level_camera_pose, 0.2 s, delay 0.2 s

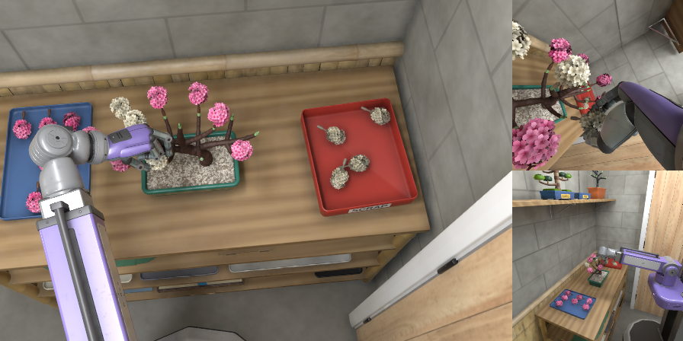R -214 1026 468, 42 90 -14, 76 -27 59, 39, tips 15 18 122, 24 71 123, 6 73 123, -8 28 68, -16 31 58. Base. Camera 2053, 0 92 39, 100 0 0
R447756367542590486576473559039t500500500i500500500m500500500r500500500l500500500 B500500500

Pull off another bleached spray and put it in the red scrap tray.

R447755367542590486576473559024t504541483i497477494m499477491r500500495l500500499
